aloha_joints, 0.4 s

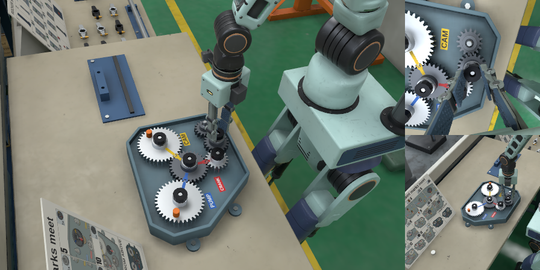R joints -12 9 -20 145 6 26 -127, 299 -32 101, 0 0 -100, -91 -41 1, 31. Torso joints 405. Base. Camera 605 551 828, -27 -60 -75, -94 34 7
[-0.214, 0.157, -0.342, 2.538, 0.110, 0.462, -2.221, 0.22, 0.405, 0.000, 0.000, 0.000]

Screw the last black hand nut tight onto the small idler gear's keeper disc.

[-0.214, 0.157, -0.342, 2.538, 0.110, 0.462, -2.221, 0.33, 0.405, 0.000, 0.000, 0.000]
